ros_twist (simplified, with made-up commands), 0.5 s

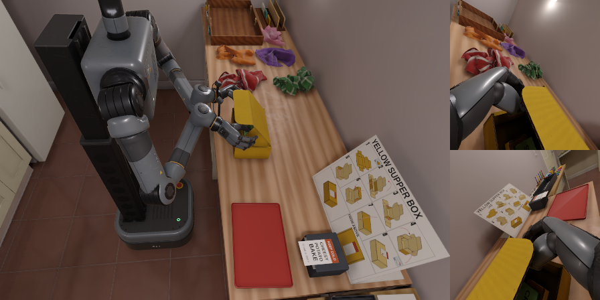R 493 -90 968, 90 25 -36, 23 -97 -11, 22, tips 17 28 124, 25 66 124, 6 66 125, -14 66 121. L 496 133 964, 89 -26 -37, -25 -96 8, 0, tips 16 -39 123, 24 -52 124, 6 -53 123, -13 -53 120. Base. Camera 278 -780 1743, 10 62 -78, 99 -9 6

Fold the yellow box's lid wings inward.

right_twist: {linear: {x: -0.089, y: -0.029, z: 0.055}, angular: {x: -0.03, y: 0.00, z: 0.02}}
right_gripper: {position: 0.022}
right_thumb: {thumb_x: 0.000, thumb_y: 0.000, thumb_z: 0.000}
right_index: {index_x: 0.000, index_y: 0.000, index_z: 0.000}
right_middle: {middle_x: 0.000, middle_y: 0.000, middle_z: 0.000}
right_ring: {ring_x: 0.000, ring_y: 0.000, ring_z: 0.000}
left_twist: {linear: {x: 0.000, y: 0.000, z: 0.000}, angular: {x: 0.00, y: 0.00, z: 0.00}}
left_gripper: {position: 0.000}
left_thumb: {thumb_x: 0.000, thumb_y: 0.000, thumb_z: 0.000}
left_index: {index_x: 0.000, index_y: 0.000, index_z: 0.000}
left_middle: {middle_x: 0.000, middle_y: 0.000, middle_z: 0.000}
left_ring: {ring_x: 0.000, ring_y: 0.000, ring_z: 0.000}
cmd_vel: {linear: {x: 0.000, y: 0.000}, angular: {z: 0.000}}
